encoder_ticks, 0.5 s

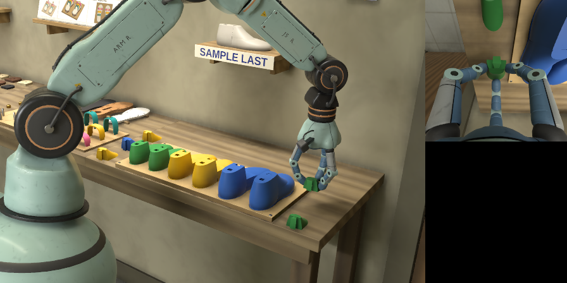R joints 40 32 90 11 49 -107, 411 -349 70, 4 0 -100, 49 87 2, 31, tips 0 -26 146, 22 14 147, -17 10 144. Torso joints 205. Base. Camera -596 -747 552, 77 53 -35, 57 -82 3
2502,2410,3069,2170,2607,831,31,0,-26,146,22,14,147,-17,10,144,205,0,0,2048

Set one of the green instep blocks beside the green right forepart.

2400,2244,3231,2157,2584,939,15,0,-20,144,17,6,143,-14,8,143,205,0,0,2048
